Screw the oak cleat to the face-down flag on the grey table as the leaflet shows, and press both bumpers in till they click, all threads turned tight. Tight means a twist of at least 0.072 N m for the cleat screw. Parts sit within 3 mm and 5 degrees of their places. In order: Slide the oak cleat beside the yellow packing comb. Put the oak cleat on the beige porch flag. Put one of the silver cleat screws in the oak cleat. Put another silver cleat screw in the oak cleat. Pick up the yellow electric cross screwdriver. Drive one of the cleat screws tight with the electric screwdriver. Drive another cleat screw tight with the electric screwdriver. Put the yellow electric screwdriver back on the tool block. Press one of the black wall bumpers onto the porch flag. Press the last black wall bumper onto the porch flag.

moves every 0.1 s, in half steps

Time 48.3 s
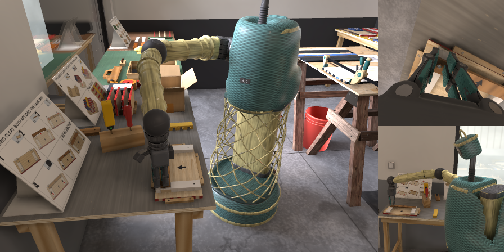C530 R474659426500600500475500597020e462578543

R500488500
R500470500
R491450511500500500540
R475432531500498500540
R455426555500496500537
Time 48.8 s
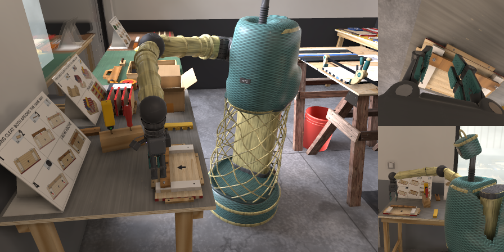C530 R470647431500600500474500596058e459573547

R439430571
R432436581502496499500
R428436583502494499500
R430434582
R430434582502496499500
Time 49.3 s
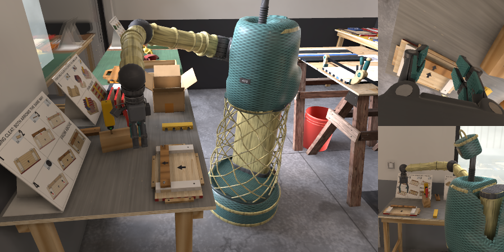C530 R452629452500600499470501595061e443561569

R429436585502494499500
R428436583
R428436583502496499500
R428436583503496501500
R428440586503496501500
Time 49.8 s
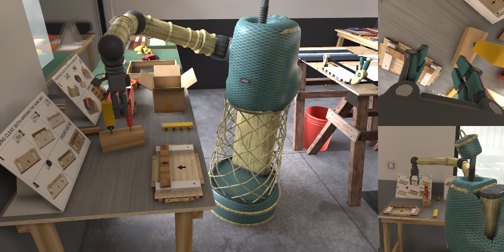C530 R432612475500600500466500594061e433555593

R429446587502496499500
R428454586502496499500
R433464582
R446476566501498502500
R464484546
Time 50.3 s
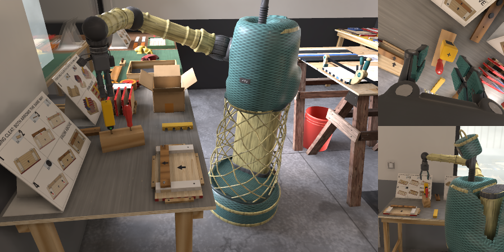C530 R415603496500600499464501593061e427553614

R481490525
R494496509
hold
hold
R499518503
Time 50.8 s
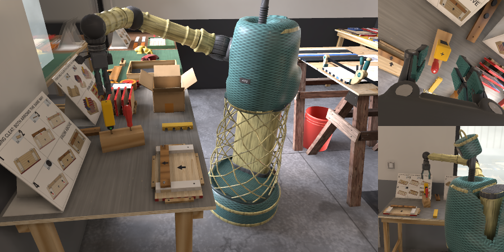C530 R413602498500600500464500593061e427553617

R499538506500502500500
R497562507500504500500
R498578504500504500500
R501584502
R501580502
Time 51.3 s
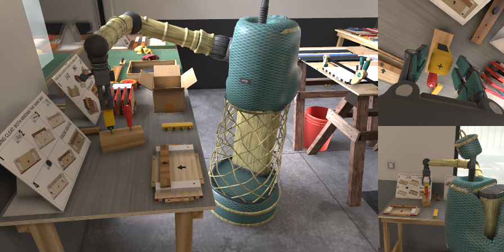C530 R413621499500600500466500594061e424559619

R501564502500502500500
R503544501
R502520499
hold
hold
R502498499500500500460
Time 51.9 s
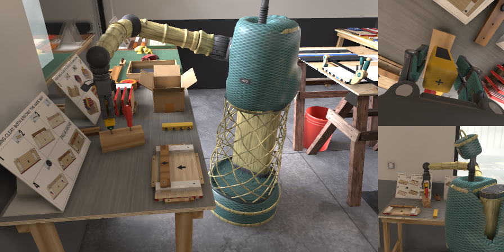C530 R413629500500600500467500594061e423563618

R502498499500500500460
R502498499500500500460
R503498501500500500460
R501500502500500500490
R501500502500500500490
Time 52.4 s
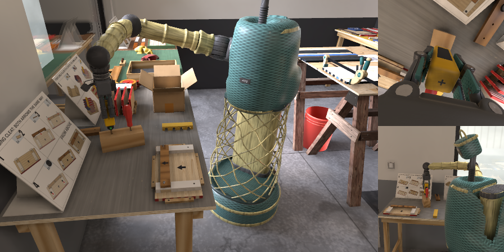C530 R413629499500600500467500594041e423563619

R501500502500500500490
hold
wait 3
R502488499
R502474499
R503452501
